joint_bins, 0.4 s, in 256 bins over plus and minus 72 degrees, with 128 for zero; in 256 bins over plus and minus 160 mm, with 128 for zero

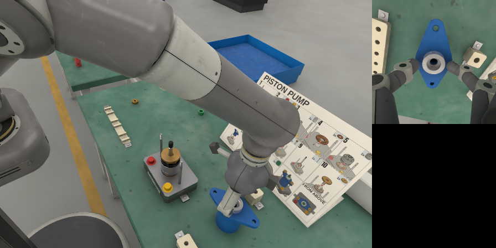R joints 72 49 39 92 -53 62 -47, 483 -426 118, 0 0 -100, 99 17 0, 49, tips 0 -39 176, 30 122 159, 0 34 177, -30 123 158. Torso joints 841. Base. Camera 150 -566 665, 51 54 -67, 77 -64 6

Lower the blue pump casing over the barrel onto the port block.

128 129 127 128 128 127 129 94 128 125 129 128 130 127 128 134 129 128 129 127 128 128 128 128
